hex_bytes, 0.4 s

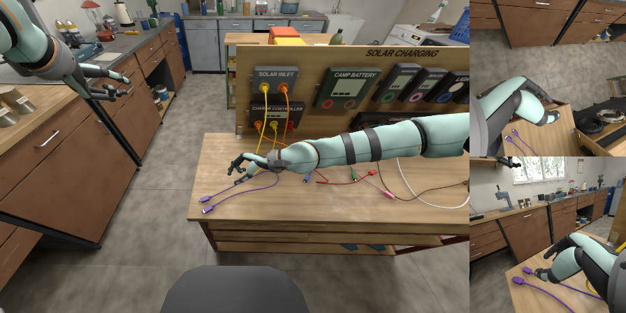R -2 394 254, -67 61 -43, -54 0 84, 13, tips 12 21 104, 13 58 105, 5 37 63. L -259 174 360, 56 45 70, 64 -77 -1, 10, tips 13 -24 104, 13 -56 105, 5 -36 62. Base. Head 0 42. Camera 504, 0 76 65, 100 0 0

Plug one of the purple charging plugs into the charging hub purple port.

7957E49E1800800800D658008008008008008008008008007F5813809800800800DE6800800800800800800800800800800800800800800
